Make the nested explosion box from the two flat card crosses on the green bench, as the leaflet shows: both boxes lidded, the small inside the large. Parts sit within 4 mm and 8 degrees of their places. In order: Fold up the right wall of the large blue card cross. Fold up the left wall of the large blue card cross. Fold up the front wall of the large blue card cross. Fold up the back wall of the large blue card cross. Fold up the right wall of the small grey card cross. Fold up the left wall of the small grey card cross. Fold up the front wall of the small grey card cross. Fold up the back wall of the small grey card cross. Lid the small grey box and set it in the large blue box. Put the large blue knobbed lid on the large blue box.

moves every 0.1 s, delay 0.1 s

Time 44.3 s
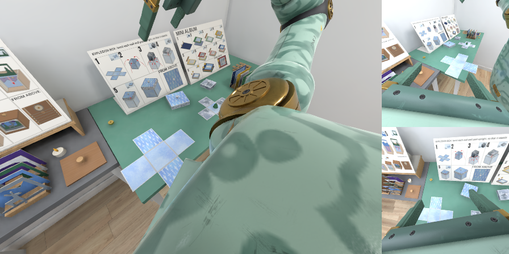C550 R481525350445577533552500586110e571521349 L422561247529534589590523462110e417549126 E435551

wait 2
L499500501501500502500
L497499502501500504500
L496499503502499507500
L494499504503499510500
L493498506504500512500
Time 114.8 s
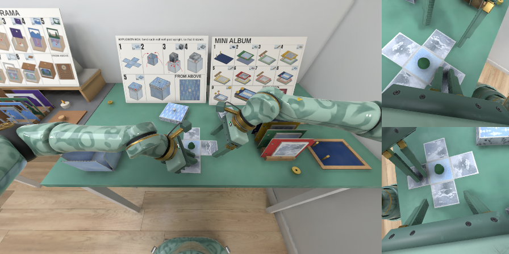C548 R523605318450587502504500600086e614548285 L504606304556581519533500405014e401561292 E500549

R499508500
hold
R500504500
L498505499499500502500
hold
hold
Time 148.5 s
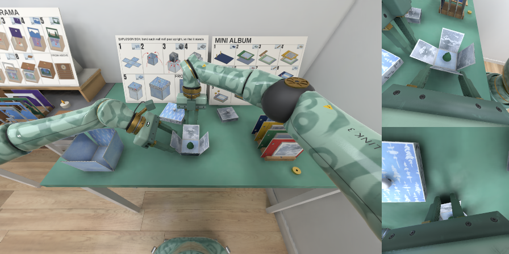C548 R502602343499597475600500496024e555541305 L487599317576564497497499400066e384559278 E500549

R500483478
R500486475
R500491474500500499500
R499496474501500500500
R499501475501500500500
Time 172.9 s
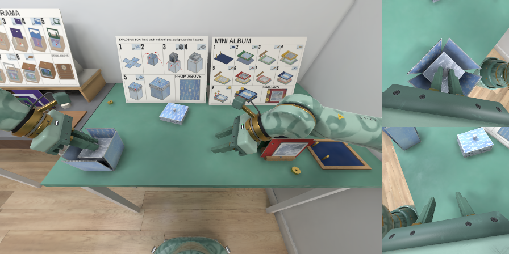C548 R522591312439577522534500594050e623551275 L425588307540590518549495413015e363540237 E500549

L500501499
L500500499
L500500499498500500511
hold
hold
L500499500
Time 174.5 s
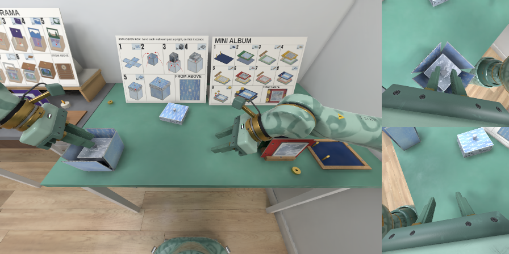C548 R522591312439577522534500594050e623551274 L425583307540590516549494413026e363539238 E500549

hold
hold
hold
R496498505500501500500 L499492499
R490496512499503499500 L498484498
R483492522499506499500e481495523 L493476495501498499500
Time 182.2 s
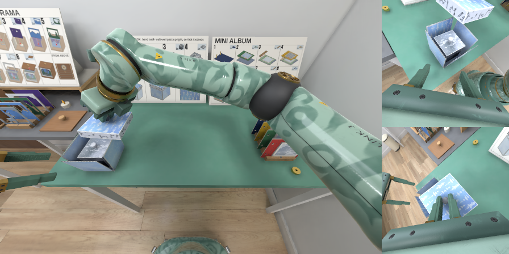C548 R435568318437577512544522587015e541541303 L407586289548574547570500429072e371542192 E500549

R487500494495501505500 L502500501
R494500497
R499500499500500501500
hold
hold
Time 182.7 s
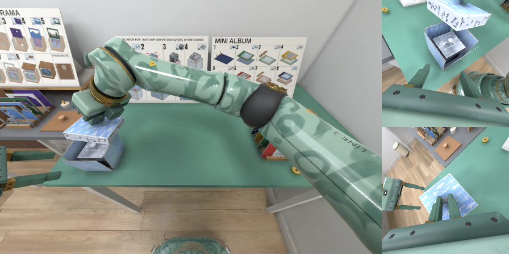C548 R432569317433574510543527586015e538544302 L407586290548574547570500429072e371542192 E500549

R500499500
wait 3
L501500500
R503499501 L503500501 B499502500
R505500503 L505500503 B497504500
R506500504 L506499504 B496506500
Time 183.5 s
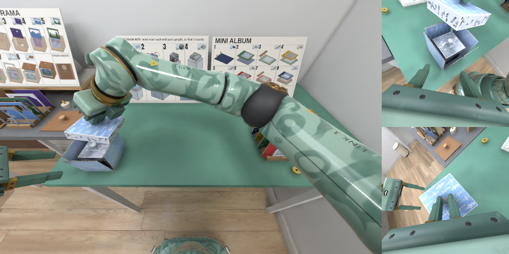C548 R433569318433574510543527586015e539544302 L409586291548574547570500429072e370542193 E500549

R508499504 L508499505 B495508500
R510499506 L510500506 B493510500
R511500507 L511500507e495502510 B492511500
R511499507 L511499507e495502511 B492512500
R512499508 L512499508e495501513 B492512500
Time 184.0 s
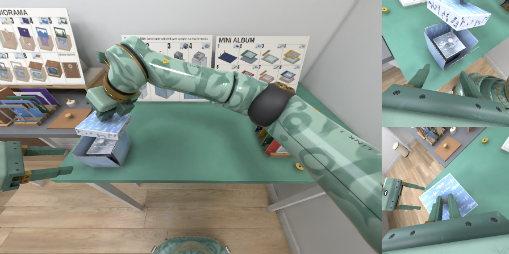C548 R438568321433574510543527586015e544544304 L414586295548574547570500429072e368542199 E500549

R513500508 L513500508 B492512500
R512499507 L513499507 B492512500
R511499507 L511499506 B492512500
R510500506 L509499506 B493510500
R509500506 L509500506 B494509500
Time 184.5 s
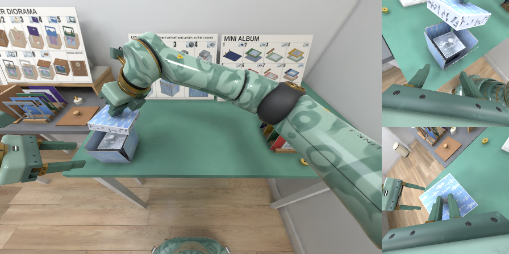C548 R445568326433574510543527586015e550544305 L420586298548574547570500429072e366541206 E500549

R507500504 L508500505 B496507500
R505500503 L505499502 B497505500
L503499501
hold
hold
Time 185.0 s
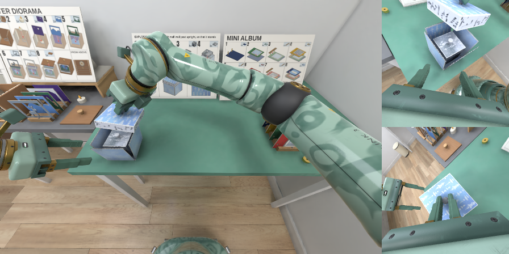C548 R447568327433574510543527586015e552545305 L422586300548574547570500429072e365541209 E500549

hold
R500499499
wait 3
R500501499 L501500501
R500503499 L503500502
R499507499 L505501503501500499500
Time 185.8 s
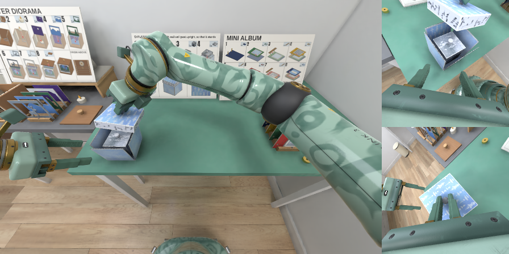C548 R447569327433574510543527586015e552545305 L423586300548574547570500429072e364541210 E500549

R499509499 L507502505
R498510498 L508502506501500499500
R498509498 L508502507501500499500
R497507497 L508501507501500499500
R496505495 L507500506501500499500
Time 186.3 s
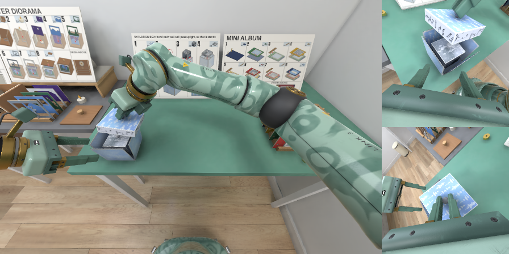C548 R445574326433574510543527586015e551548305 L427587304549572548570500428072e363541215 E500549

R495502494501500499500 L507499506501500499500
R494499493 L507498506501499499500
R494498493501500499500 L507498506
R494499493 L507498506501500499500
R494499493501500499500 L506498506
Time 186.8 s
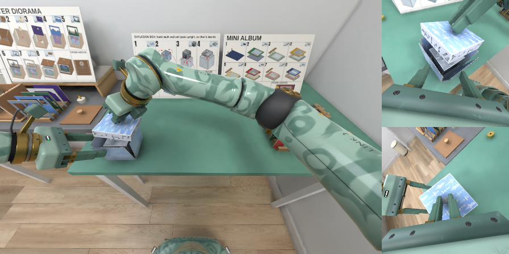C548 R442574323434575511543526586015e548547304 L430587307550571549570500429072e363541221 E500549

R494499493 L505499505501500499500
R495500494501500499500 L504499504
R496501496502500498500 L503499502501500500500
R497502497503500497500
R498502497504500496500 L501499500
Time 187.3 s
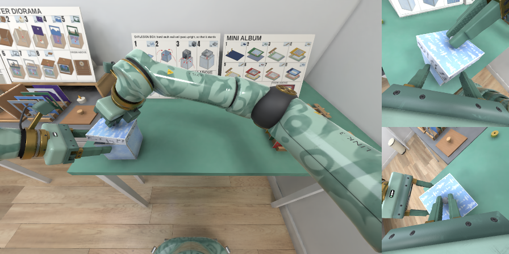C548 R440575320437577513544522587015e545545304 L432586310551570550570500429072e362541223 E500549

R498503497505500496500 L501500499
R498504498505499496500 L500501499
R498504498504500496500 L499501498
R498503498504500496500 L499501498
R499502498503500497500 L499501498
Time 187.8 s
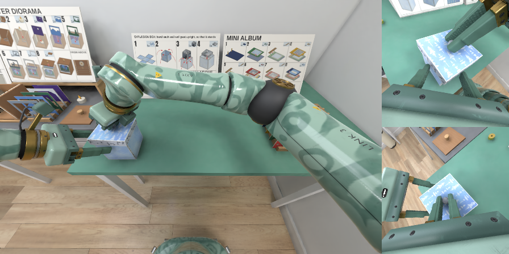C548 R438577319443580519546511588015e541541303 L432587309551570551570500429072e362541222 E500549

R500501499502500498500
hold
hold
hold
R500500499
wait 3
L499500499
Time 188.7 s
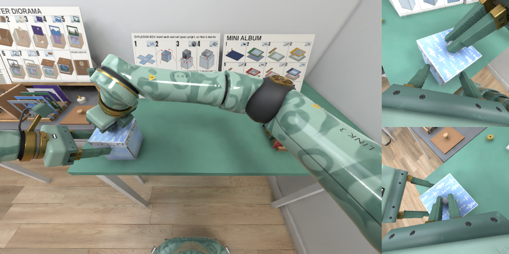C548 R438577319445581522546507589015e540540303 L432587309551570550570500429072e362541222 E500549

L498500498
R500500499501500499500 L496501495
R500501499502500498500 L494501493
R500501499503500498500 L489500488
R500501500503500498500 L483499482499500501500
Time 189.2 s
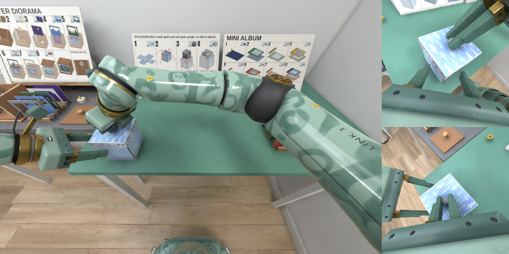C548 R438578319447582523546504589015e539539303 L429588306551570551570500429072e363541216 E500549

R500502499503501498500 L479495478497500502500
R500504499502501498500 L478491477497500503500e508502467
R500506500501500499500 L482491481497500503500e507502474
R501506501501500500500 L489493488498501502500e505502487
R501505501 L495497495
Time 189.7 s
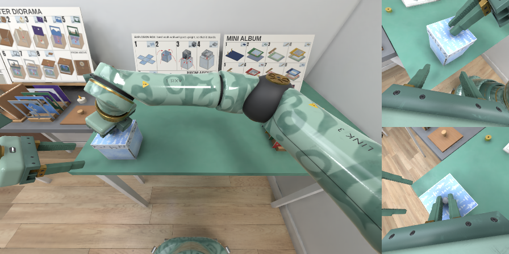C548 R438581319449582527546500589015e538540303 L419584296548574548570500429072e367541202 E500549

R501504501 L499499498499500501500
hold
R501504501500500499500
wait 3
R501503500
R501502500
R501500501
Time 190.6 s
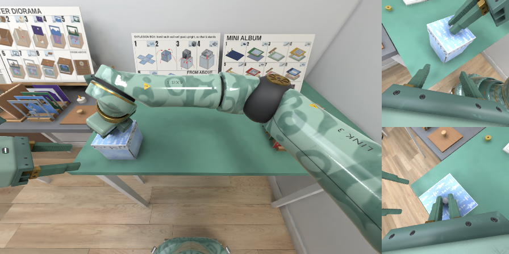C548 R438580319449582527546500589015e539540303 L418584295547575547570500429072e367541202 E500549

R501500501500500499511 L500499500
R500499500
R500499500
hold
hold
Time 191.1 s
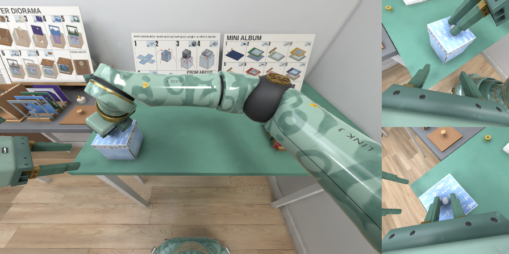C548 R438580319450582527546499589026e538539302 L418584295547575547570500429072e367541202 E500549

R501496499 L498497498
R501491499 L496493496
R503482498500500500503 L493487491499500501500
R506474496500500500510 L490482488498500502500
R511467494 L490482489
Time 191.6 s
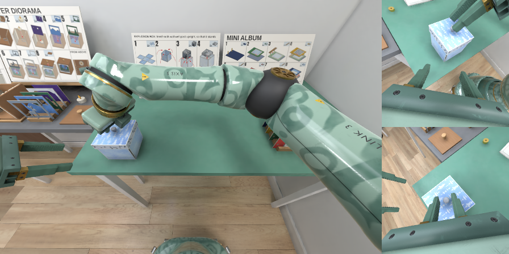C548 R440573318449582527546499589036e540535303 L415578292546576546570500429072e368540197 E500549

R514464492500500500508 L492487492499500501500
R514464492 L496493496
R513467493
R510476494
R507485496
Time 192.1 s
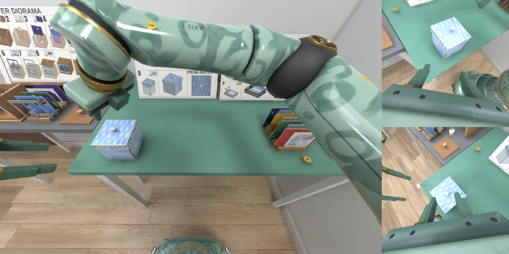C548 R446555315449582527546500589044e545524303 L413575290546577545570500429072e369540195 E500549

R503492498
hold
hold
hold
hold
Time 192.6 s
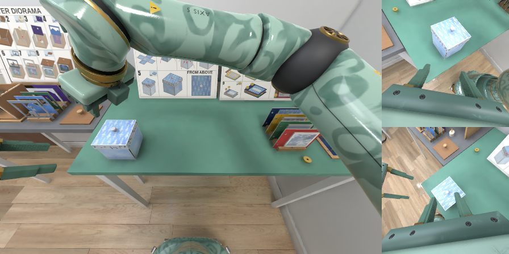C548 R447553314449582527546500589044e546522302 L413575290546577545570500429072e369540195 E500549

hold
hold
hold
hold
hold
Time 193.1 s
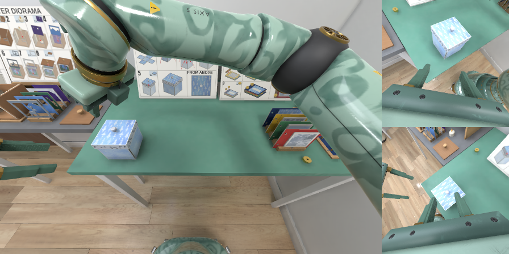C548 R447554314449582527546500589044e546522302 L413575290546577545570500429072e369540195 E500549

done
